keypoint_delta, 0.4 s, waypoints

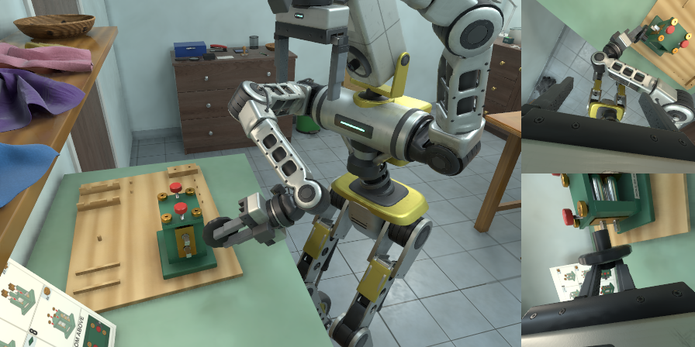R -78 509 588, -85 52 3, 52 84 18, 25. L 76 181 597, 0 100 0, -64 0 77, 110. Base. Camera 1486, 0 51 86, 100 0 0

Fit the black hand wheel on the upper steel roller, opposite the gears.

R448537483510518504484477495 L500500500 B500500500
